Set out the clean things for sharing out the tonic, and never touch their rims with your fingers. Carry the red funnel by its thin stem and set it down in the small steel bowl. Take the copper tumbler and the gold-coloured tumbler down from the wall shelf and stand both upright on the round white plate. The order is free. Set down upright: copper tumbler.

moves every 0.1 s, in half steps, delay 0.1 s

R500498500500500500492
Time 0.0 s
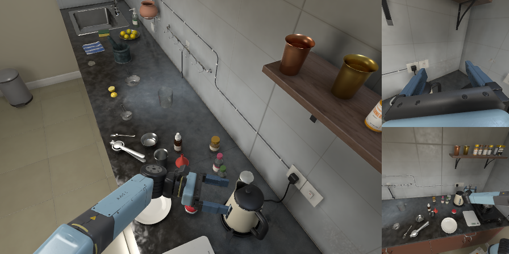C548 R527672331598507482484475405094e426618251

R502484502502498500500
R508464505502494502500
R513438510504490502500
R518416516508488505500
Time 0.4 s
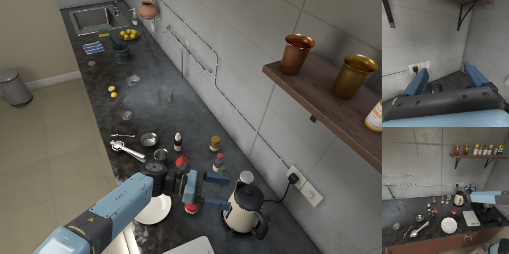C548 R527669331598508484486475404086e426618250

R520404520508486505500
R522400521508484505500
R524396521508482505500
R522396521508482505500
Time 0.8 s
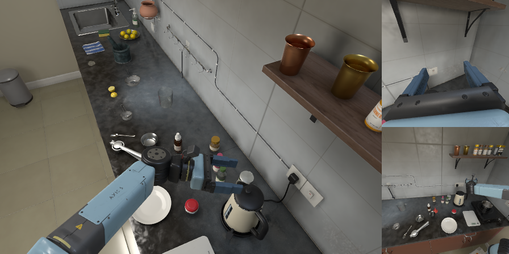C548 R532650336599512494497480402086e423617243

R522398521508484505500
R522398521509484505500
R522396521509484505500
R522396521508482505500
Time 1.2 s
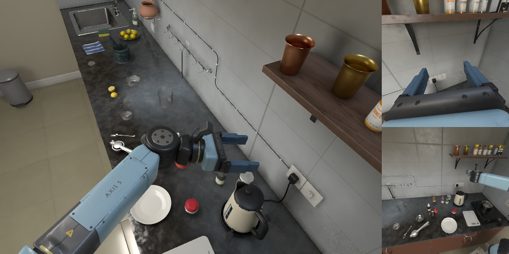C548 R537626341598517508511487401086e422617241

R522398523508482505500
R522396521508484505500
R522396521508484505500
R524398521508484505500
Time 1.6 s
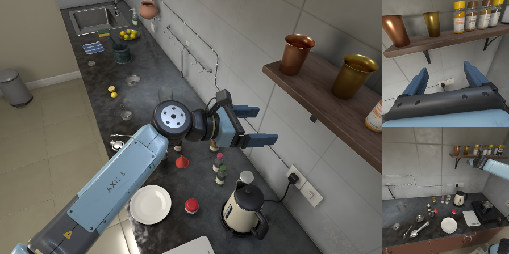C548 R542604345596520521523493403086e424617243

R536406524508484505500
R553418532508486503500
R572444536506490503500
R589472536504494500500
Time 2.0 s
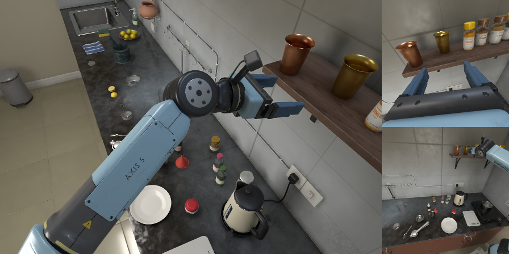C548 R551586351592522532533499406086e431618253

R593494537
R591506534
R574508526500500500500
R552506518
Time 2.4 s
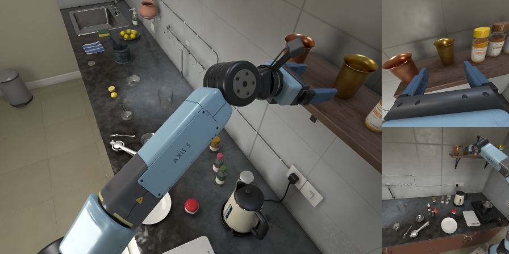C548 R570585359591523534535500406086e445623268

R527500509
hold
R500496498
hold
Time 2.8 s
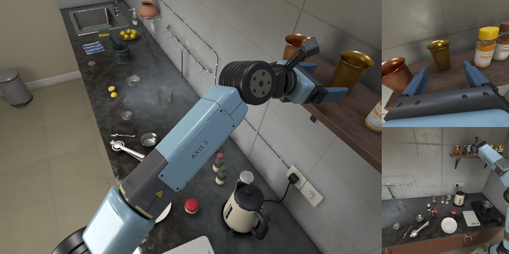C548 R576586361591523534535500406086e452626274

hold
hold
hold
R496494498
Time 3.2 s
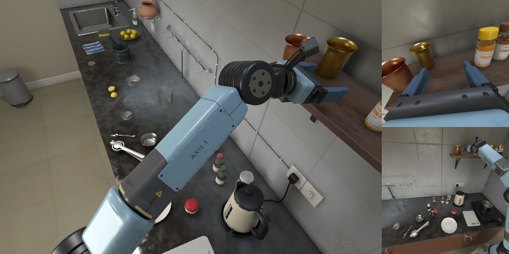C548 R576586361591523534535500406086e452626274

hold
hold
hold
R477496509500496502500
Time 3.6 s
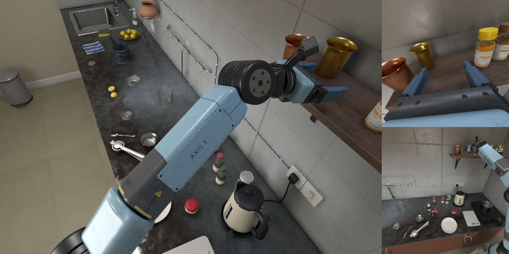C548 R576586361591523534535500406086e452626274

R453498523498494504500
R427498538497490506500
R420506553495486508500
R426512572495484509500
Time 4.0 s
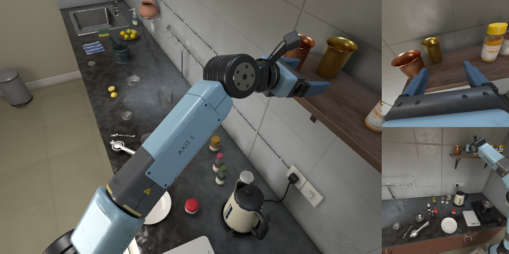C548 R565586367588526539540500408086e448625273

R448518585495484511500
R487522581497488510500
R523518563500492504500
R543512543500496502500
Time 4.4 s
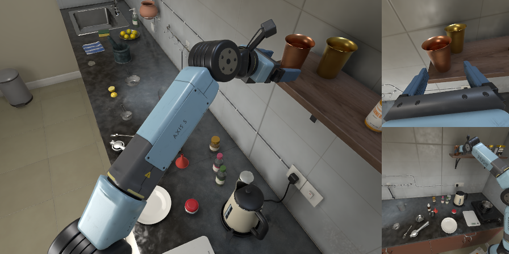C548 R557590383582533546549500413086e450627279

R549506532
R541504525
R534504518
R519498508
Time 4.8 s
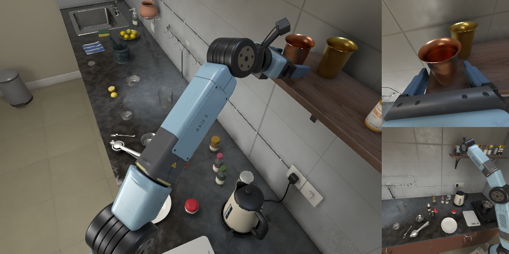C548 R567593390581534547550500413086e461635291

hold
hold
hold
R498498500500500500464
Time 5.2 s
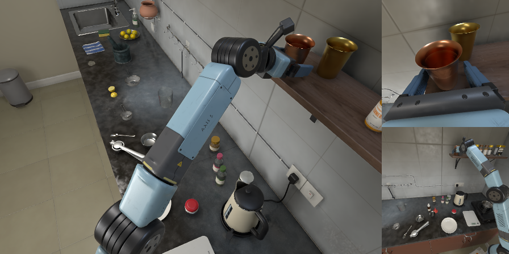C548 R569593391582534547550500413086e464638293

hold
hold
hold
hold
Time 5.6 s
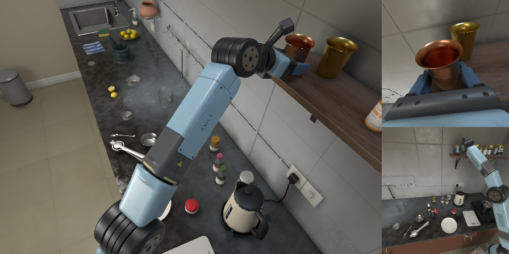C548 R569593391582534547550500413063e464638293

hold
R496492498
R487478492
R470466485
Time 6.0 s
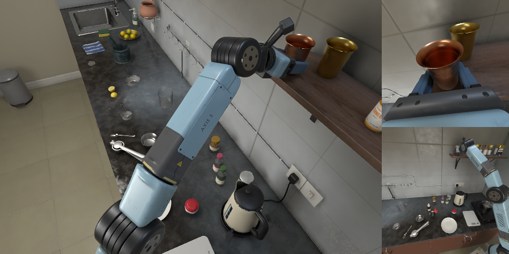C548 R568592391582534547550500413059e464638294

R447470470
R428482458
R415490448
R408496445
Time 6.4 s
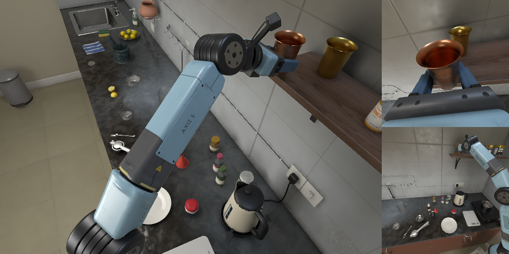C548 R556588384582533547550500413059e455631285

R403506447
R403522453
R415550468
R430572480
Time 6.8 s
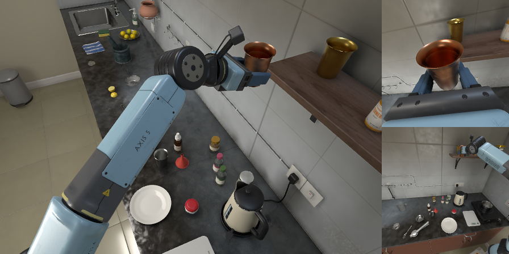C548 R539590375582533547550500413059e437621265

R442590494500502500500
R448596500
R449598502
R452596501
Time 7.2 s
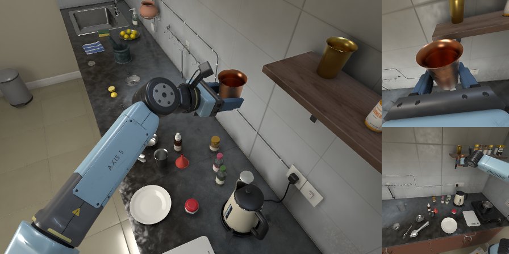C548 R524611373582532547549500413059e427618251

R449596502
R449598502498502502500
R450598500
R452598501
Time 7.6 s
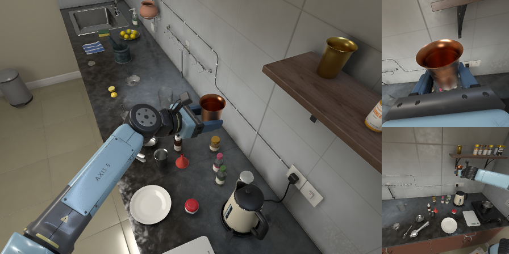C548 R514632374583533546549500413059e423617245

R449598502500502500500
R449598502
R450596500
R452596501
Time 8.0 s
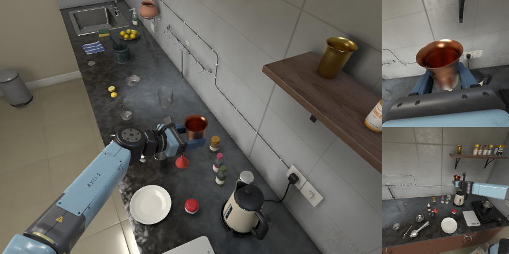C548 R505651374583533545548500412059e421617243

R451598503500502502500
R452598501
R449598502
R452596501
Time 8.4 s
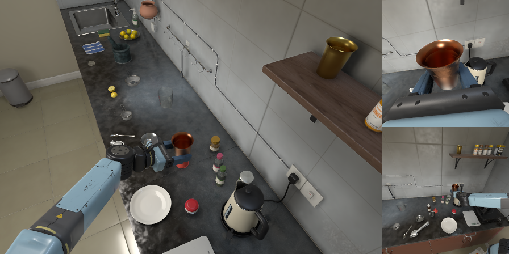C548 R493675374583533544547500412059e422617246

R451596503500502500500
R449598502
R449598502
R452598501
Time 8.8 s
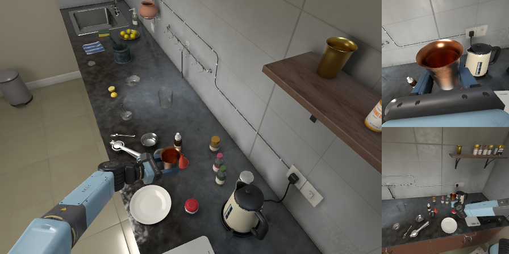C548 R484694375584533544546500411059e423618254

R451598503e504512569
R453598503498502500500
R456600501
R464602500
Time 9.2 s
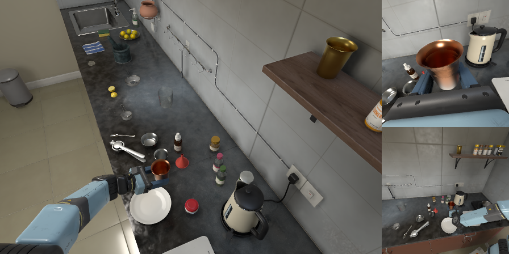C548 R473718375584533543546500411059e425621268

R470604501
R476606499
R482604500
R488600499
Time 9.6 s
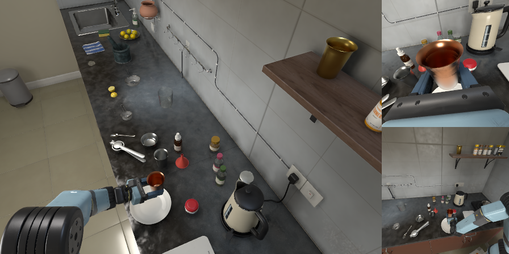C548 R467741375584533543545499411059e426627287

R496584500
R498560500
R498532500
hold
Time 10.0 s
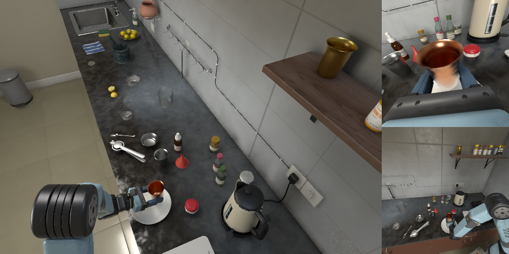C548 R466756375584533543545499411059e428636305

hold
hold
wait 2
R502498500
hold
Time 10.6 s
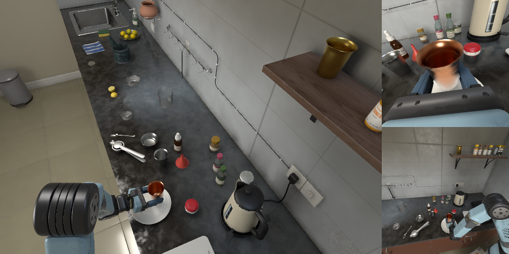C548 R466758375584533543545499411059e428637306

hold
hold
R500512500
R500530502
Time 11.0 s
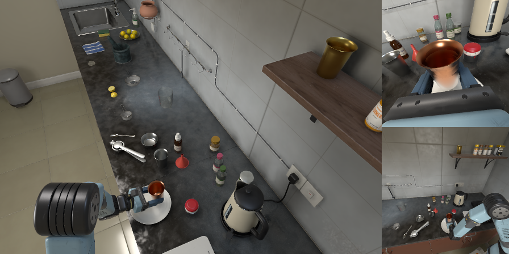C548 R466758376584533543545499411059e428637306

R500540502
R500540502
R502532502
R500522502
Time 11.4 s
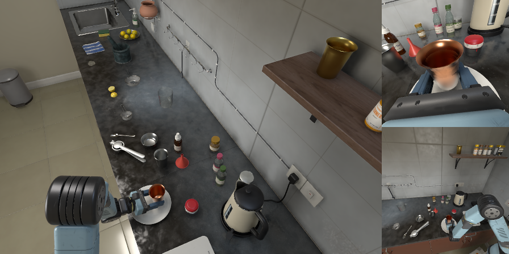C548 R466766376584533543545499411059e429642314

R498508500
R498502500500500500535
R500500498
hold
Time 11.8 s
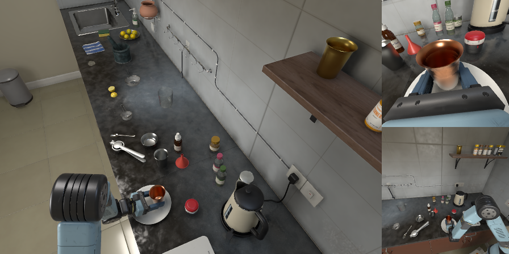C548 R466769376584533543545500411059e429644317

hold
hold
hold
hold
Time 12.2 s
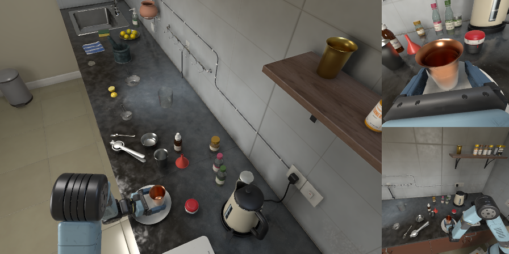C548 R466769376584533543545499411094e429645317

hold
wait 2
R487478492
R473454487
R462430480
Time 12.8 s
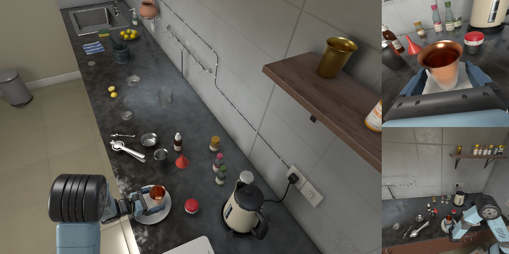C548 R465767375584533543545499411094e429643316

R462414476
R476400477502502498500
R502392484
R527394489
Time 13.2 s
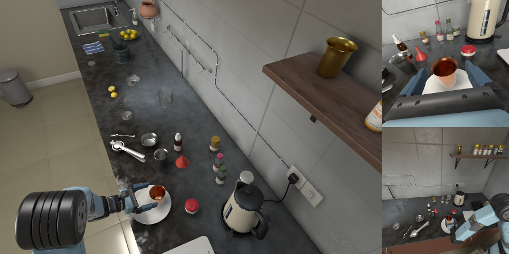C548 R459751371584533543545500411094e424632299

R543394491502500496500
R549398495503500494500
R549398495502500496493
R549398495502500496500
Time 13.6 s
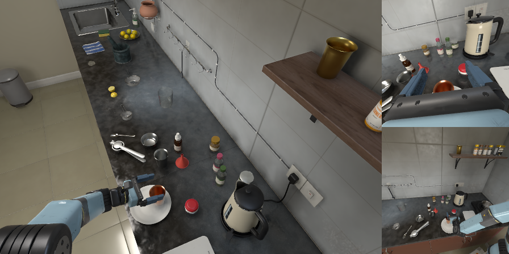C548 R468727370585530543545500411094e425623277

R551396494502502496500
R549398493500502496500
R549398493502500496500
R551396496503500494500
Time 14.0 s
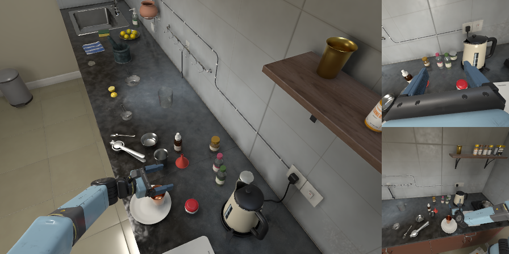C548 R478705369586528542544500410087e424619259

R549396495
R549398495502500496500
R549398493502500496500
R549398495503502494500
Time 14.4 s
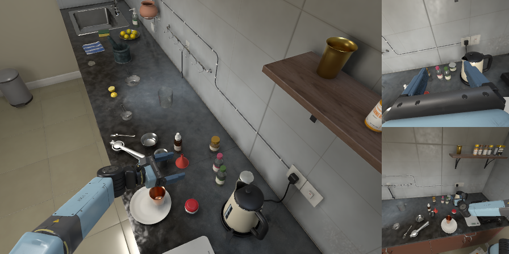C548 R489684368587525543544500410087e422617247

R549398493
R549398495502500496500
R549396493502500496500
R549398495502500496500
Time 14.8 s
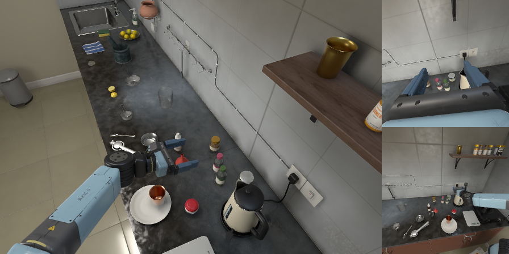C548 R500663367588522542543500410087e420617240

R549398493503500494500
R547398495
R551398494502502496500
R549398495502502496500
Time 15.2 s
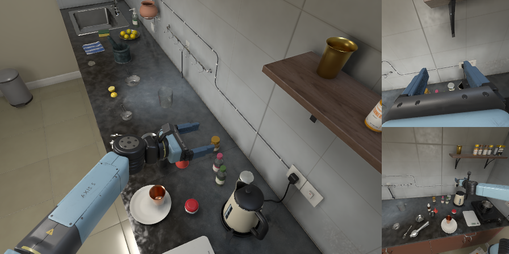C548 R511641366589519542543500410087e420617237

R549398495503500494500
R549398495
R549396493502500496500
R549398493503500494500
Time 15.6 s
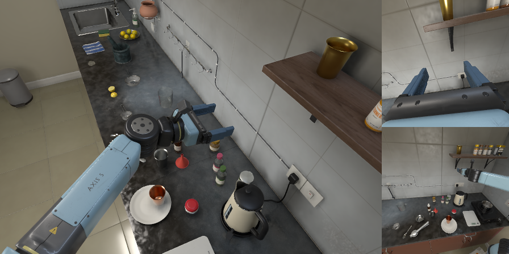C548 R521620365589516542543500410087e421617239

R549398495
R549398493502502496500
R551400496503502494500
R562410505
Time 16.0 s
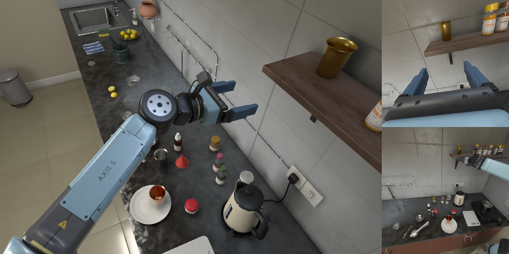C548 R532599364590513542542500409087e424617245

R575422512502500496500
R588448524
R595470533
R602492544500500498500
